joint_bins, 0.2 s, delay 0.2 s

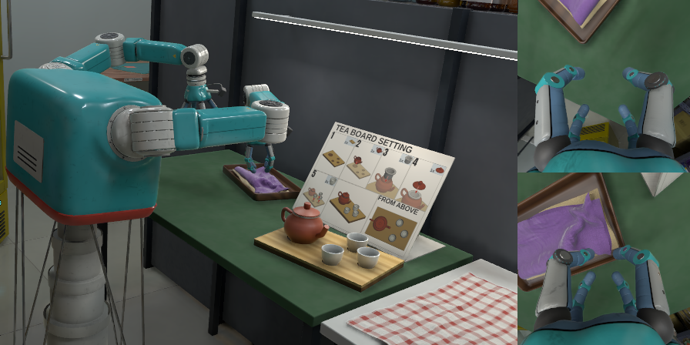R joints 92 24 -71 70 -99 92 56, 549 -54 94, 11 -8 -99, -99 -12 -10, 40, tips 0 -26 123, 27 0 123, 0 27 123, -27 0 123. L joints 95 60 -74 101 -82 86 -44, 497 204 174, 13 -4 -99, -27 -96 0, 72, tips 0 43 123, 43 0 123, 0 -43 123, -43 0 123. Torso joints 347. Base. Camera -584 -1384 628, 62 73 -30, 78 -62 9

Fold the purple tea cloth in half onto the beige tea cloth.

133 137 136 161 139 139 154 82 128 128 128 128 128 128 128 128 128 128 128 128 128 128 128 128 128 128 128 146 128 128 128 128 128 128 128 128 128 128 128 128 128 128 128 128
